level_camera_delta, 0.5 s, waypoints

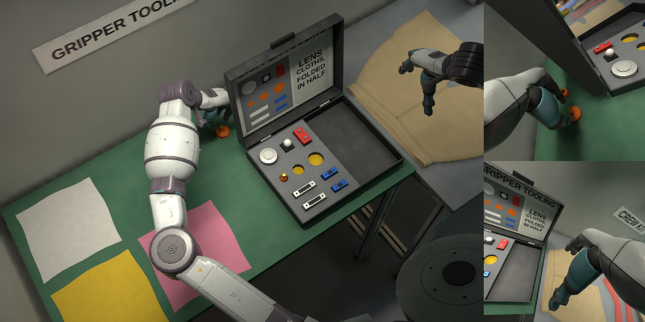R 417 1162 867, 0 100 0, -27 0 96, 119, tips 21 -14 152, 30 130 154, 6 130 155. L -129 1411 945, 0 100 -1, -73 -1 -68, 14, tips 21 -34 154, 23 -82 155, 9 -54 93. Base. Camera 1490, -4 87 49, 100 4 0

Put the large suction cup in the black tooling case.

R499500499 L503536503501500500501t500500500i500500500m500500499 B500500500
